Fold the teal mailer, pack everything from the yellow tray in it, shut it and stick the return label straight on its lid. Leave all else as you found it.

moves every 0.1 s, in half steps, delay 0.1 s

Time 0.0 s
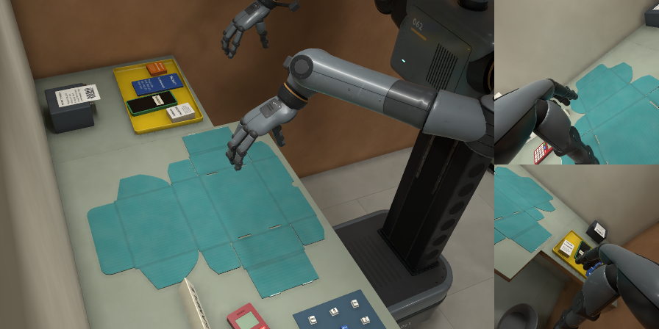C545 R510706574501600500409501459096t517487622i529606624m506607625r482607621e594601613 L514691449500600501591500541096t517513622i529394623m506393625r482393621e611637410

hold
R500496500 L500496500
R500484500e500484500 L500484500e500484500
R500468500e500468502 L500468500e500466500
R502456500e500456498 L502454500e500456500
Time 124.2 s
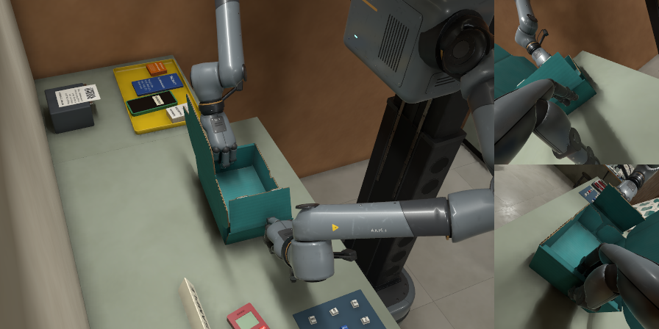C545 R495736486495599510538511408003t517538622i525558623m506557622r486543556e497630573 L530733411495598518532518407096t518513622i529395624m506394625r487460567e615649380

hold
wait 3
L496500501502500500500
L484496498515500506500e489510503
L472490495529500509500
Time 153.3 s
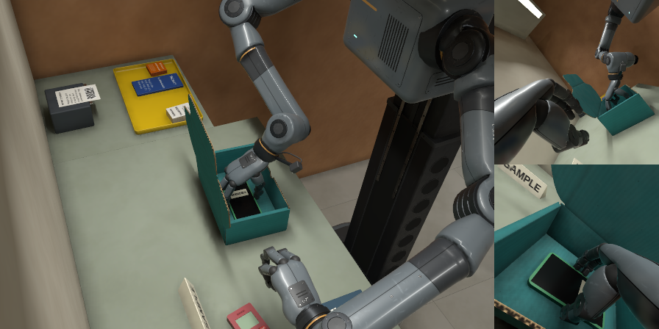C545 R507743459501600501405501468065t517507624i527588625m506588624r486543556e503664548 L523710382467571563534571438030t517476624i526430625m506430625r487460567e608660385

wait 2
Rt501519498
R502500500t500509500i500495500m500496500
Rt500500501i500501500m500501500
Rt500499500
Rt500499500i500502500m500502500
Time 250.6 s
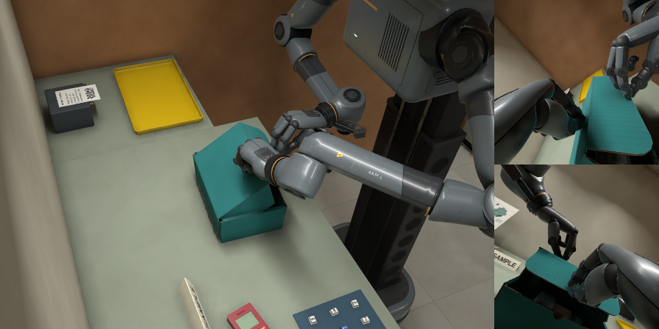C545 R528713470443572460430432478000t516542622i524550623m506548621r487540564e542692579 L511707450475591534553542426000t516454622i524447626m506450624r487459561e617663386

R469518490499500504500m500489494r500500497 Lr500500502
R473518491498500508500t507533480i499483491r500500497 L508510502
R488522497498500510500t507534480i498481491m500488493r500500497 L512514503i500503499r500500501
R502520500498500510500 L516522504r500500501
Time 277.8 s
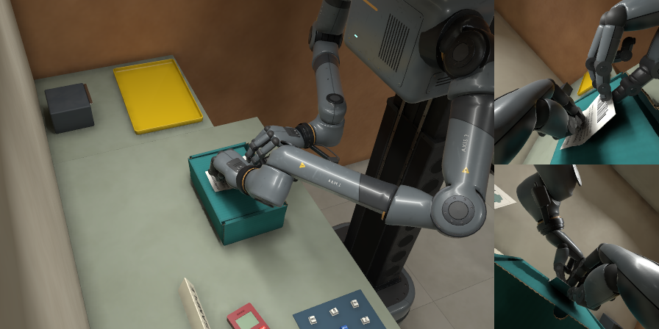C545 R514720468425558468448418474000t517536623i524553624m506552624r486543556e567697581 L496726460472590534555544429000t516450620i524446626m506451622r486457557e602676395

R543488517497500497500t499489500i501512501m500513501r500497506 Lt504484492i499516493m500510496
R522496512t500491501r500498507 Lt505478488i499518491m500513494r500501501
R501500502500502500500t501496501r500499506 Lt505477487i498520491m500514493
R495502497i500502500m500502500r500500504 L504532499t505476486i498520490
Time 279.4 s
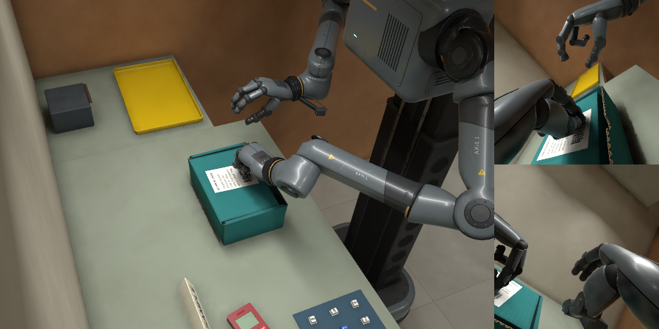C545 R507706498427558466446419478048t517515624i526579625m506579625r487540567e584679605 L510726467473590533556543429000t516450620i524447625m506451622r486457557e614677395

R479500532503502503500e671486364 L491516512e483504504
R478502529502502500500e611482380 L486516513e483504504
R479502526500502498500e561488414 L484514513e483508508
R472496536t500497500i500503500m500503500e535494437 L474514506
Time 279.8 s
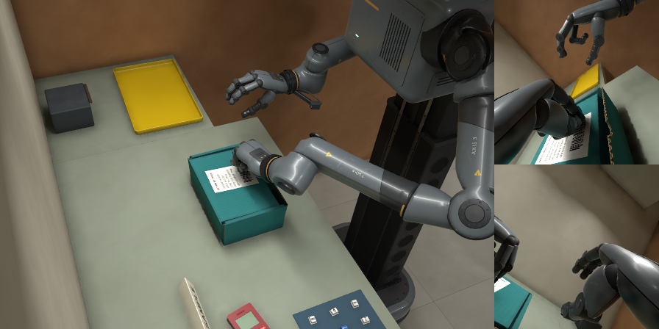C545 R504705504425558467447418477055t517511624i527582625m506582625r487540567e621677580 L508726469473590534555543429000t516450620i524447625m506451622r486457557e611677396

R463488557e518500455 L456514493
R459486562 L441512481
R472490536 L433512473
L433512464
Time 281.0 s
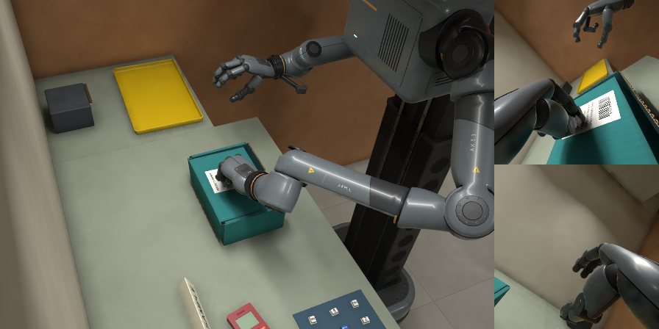C545 R496702516425558467447419477060t517508624i527585625m506585625r487540567e625677571 L502726456473590533555543429000t516450620i524447625m506451623r486457557e609673392

L560496526
L540474512t506472482i498523489
L520448495500498498500t504481490i499516492m500510494r500501502
L514438477500494498500t502499499i500506497m500500499r500501505
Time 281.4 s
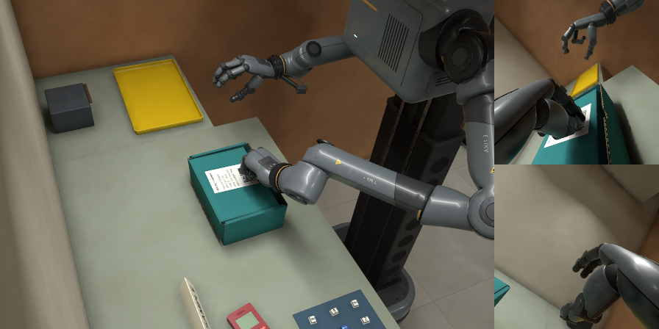C545 R496702516425558467447419477060t517508624i527585625m506585625r487540567e625677571 L514723461474591533556542429000t516450620i524447625m506451623r486457557e618671391

L522442448500488498500t501516503i501491500m500489501r500503507
L530452423500482500500t500512503i500499499m500494501r500502507
L534456414500480500500t500516504i501495500m500490502r500501505
L533458411500478500500t500508502i500499500m500496501r500500503
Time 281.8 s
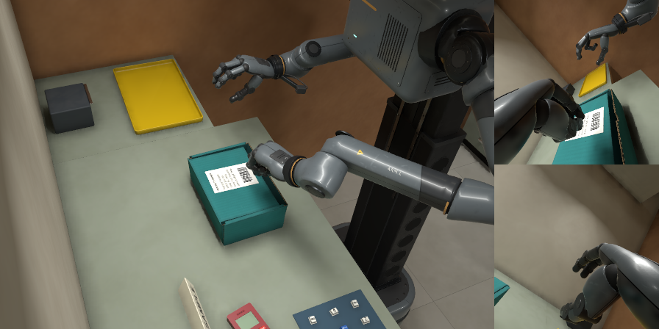C545 R496702516425558467447419477060t517508624i527585625m506585625r487540567e625677571 L519711450471591531562542434000t517458622i525442625m506445623r487460563e627660386

L531460411500478500500t500510501i501492500m500492501
L531460411500480500500t500503500i500498500m500498500
L530458415500480500500t500507500i501494500m500494500
L528460423500480498500t500510500i501491500m500490500
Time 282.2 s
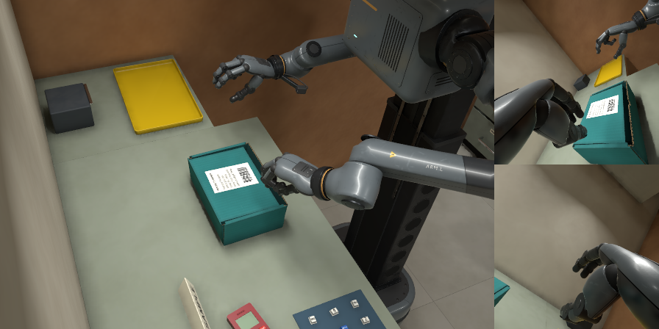C545 R496702516425558467447419477060t517508624i527585625m506585625r487540567e625677571 L526702430467591526572542445015t517469624i525437625m506437625r487460566e640639383

L516476453500488498500t500515500i501485500m500485500
L504492483t500518500i502482500m500482500
Lt500514500i501486500m500486500
hold
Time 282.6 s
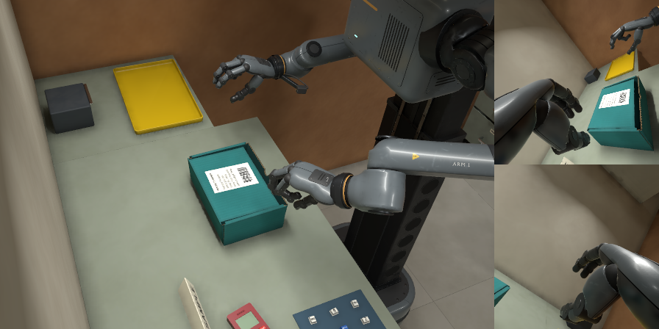C545 R496702516425558467447419477060t517508624i527585625m506585625r487540567e625677571 L530696420465591523577542452042t517482624i526424625m506424625r487460566e646630385

hold
L502500500
R501500502
R501498502
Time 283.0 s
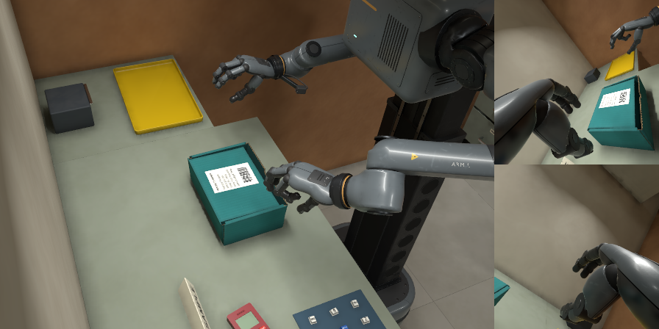C545 R496702516425558468447419477060t517508624i527585625m506585625r487540567e625677571 L530696420465591523577542452059t517491624i527416625m506415625r487460566e646630385

hold
hold
hold
hold
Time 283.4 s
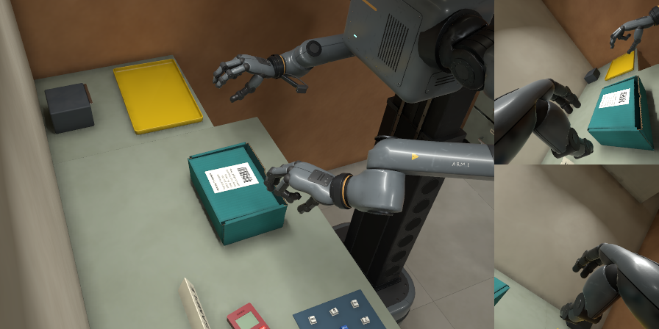C545 R496702517425558468447419477060t517508624i527585625m506585625r487540567e625677571 L530696420465591523577542452059t517491624i527416625m506415625r487460566e646630385

hold
hold
hold
hold
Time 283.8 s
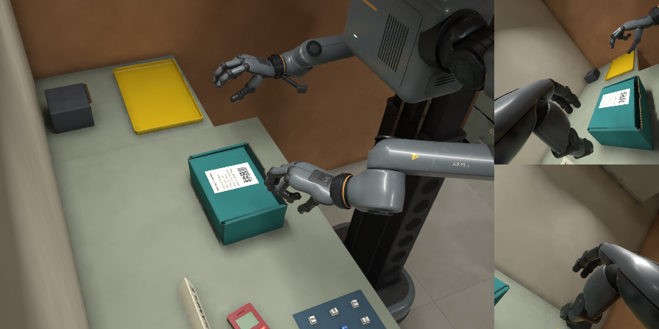C545 R496702517425558468447419477060t517508624i527585625m506585625r487540567e625677571 L530696420465591523577542452059t517491624i527416625m506415625r487460566e646630385

hold
hold
hold
hold
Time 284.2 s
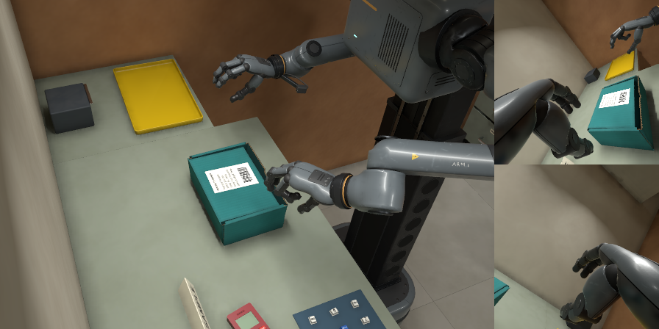C545 R496702517425558468447419477060t517508624i527585625m506585625r487540567e625677571 L530696420465591523577542452059t517491624i527416625m506415625r487460566e646630385

done
